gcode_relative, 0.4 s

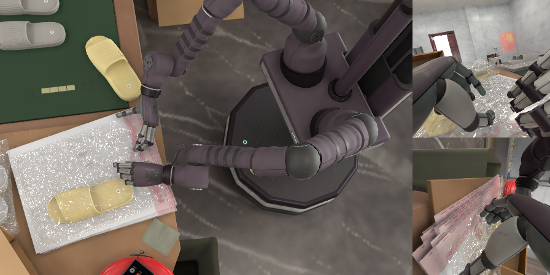R 726 -88 795, 76 11 -64, -22 97 -9, 112, tips 15 -21 139, 21 105 141, 4 106 141, -13 106 136, -28 108 120. L 784 14 806, 51 -54 -67, -78 3 -62, 17, tips 15 -18 139, 15 -64 140, 7 -35 80, -9 -32 70, -22 -32 62. Camera 900 505 2547, -22 -26 -94, -93 36 11

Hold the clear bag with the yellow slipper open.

T1 G91 G1 X0.0 Y0.0 Z0.0 A0.0 B0.0 C0.0 S112.9
T2 G91 G1 X-0.1 Y0.4 Z-0.8 A0.0 B0.0 C0.0 S7.6
T2 M100 (thumb) 0.1 -3.2 0.0
T2 M100 (index) 0.1 5.8 0.1
